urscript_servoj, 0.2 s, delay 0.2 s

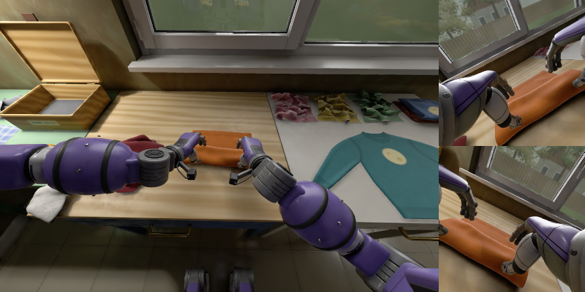R joints 36 32 -43 130 -11 -71 60, 461 -75 851, 34 17 -93, 94 -4 33, 50, tips 15 14 124, 21 79 126, 4 79 125, -13 80 121. L joints 95 51 -106 126 -2 -56 101, 476 69 850, 27 -24 -93, -93 19 -32, 50, tips 15 -14 125, 21 -80 126, 4 -79 125, -13 -80 122. Torso joints 420. Base. Head 0 53. Camera 165 0 1293, 61 0 -79, 0 -100 0
servoj([0.6283, 0.5601, -0.7427, 2.2704, -0.1833, -1.2423, 1.0517]) # right
rq_move(122) # right
set_thumb([0.015, 0.014, 0.124]) # right
set_index([0.021, 0.079, 0.126]) # right
set_middle([0.004, 0.079, 0.125]) # right
set_ring([-0.013, 0.080, 0.121]) # right
servoj([1.6661, 0.8819, -1.8534, 2.1963, -0.0410, -0.9814, 1.7615]) # left
rq_move(121) # left
set_thumb([0.015, -0.014, 0.125]) # left
set_index([0.021, -0.080, 0.126]) # left
set_middle([0.004, -0.079, 0.125]) # left
set_ring([-0.013, -0.080, 0.122]) # left
set_torso([0.420])
set_base([0.000, 0.000, 0.0000])
set_head([0.0004, 0.9189])

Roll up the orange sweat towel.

servoj([0.4679, 0.5552, -0.7947, 2.1950, -0.5589, -1.0362, 1.2365]) # right
set_index([0.021, 0.080, 0.125]) # right
set_middle([0.004, 0.080, 0.125]) # right
servoj([1.4436, 0.8698, -1.8455, 2.1451, -0.4685, -1.0465, 1.9298]) # left
rq_move(122) # left
set_thumb([0.015, -0.013, 0.125]) # left
set_index([0.021, -0.080, 0.125]) # left
set_middle([0.004, -0.080, 0.125]) # left
set_ring([-0.013, -0.080, 0.121]) # left
